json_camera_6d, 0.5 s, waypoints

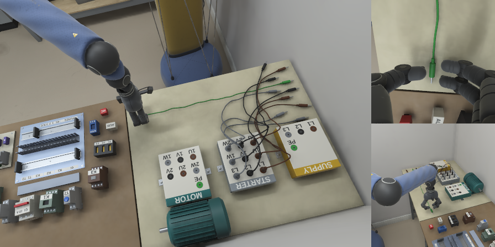R -186 -44 925, 10 39 91, 24 88 -41, 22, tips 0 -23 158, 15 22 160, -15 22 160. Camera 846, -9 -39 -92
{"arm": {"position": [-0.186, -0.044, 0.925], "rotation": [0.967, -0.256, 0.004, 0.235, 0.883, -0.406], "gripper": 0.022, "thumb": [0.000, -0.023, 0.158], "index": [0.015, 0.022, 0.160], "middle": [-0.015, 0.022, 0.160]}}

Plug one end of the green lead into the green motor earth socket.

{"arm": {"position": [-0.182, -0.033, 0.954], "rotation": [0.970, -0.245, 0.008, 0.227, 0.885, -0.406], "gripper": 0.017, "thumb": [0.000, -0.020, 0.158], "index": [0.015, 0.018, 0.159], "middle": [-0.015, 0.018, 0.159]}}
